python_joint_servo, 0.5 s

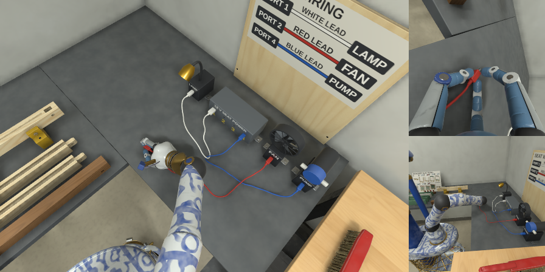R joints 33 35 61 103 32 50 -38, 466 301 18, -11 82 -56, 82 40 41, 18, tips 0 -15 146, 16 9 147, -14 10 147. Torso joints 292. Base. Camera 340 -65 826, 34 29 -90, 71 -70 4
arm.servo_j([0.570, 0.607, 1.066, 1.792, 0.565, 0.865, -0.657])
arm.gripper.move(0.018)
arm.move_thumb(0.000, -0.015, 0.146)
arm.move_index(0.016, 0.009, 0.147)
arm.move_middle(-0.014, 0.010, 0.147)
torso.move(0.292)
base.move(0.000, 0.000, 0.000)

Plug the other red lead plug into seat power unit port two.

arm.servo_j([0.569, 0.611, 1.065, 1.795, 0.563, 0.861, -0.661])
arm.gripper.move(0.005)
arm.move_thumb(0.000, 0.005, 0.135)
arm.move_index(-0.010, -0.006, 0.130)
arm.move_middle(0.011, -0.007, 0.130)
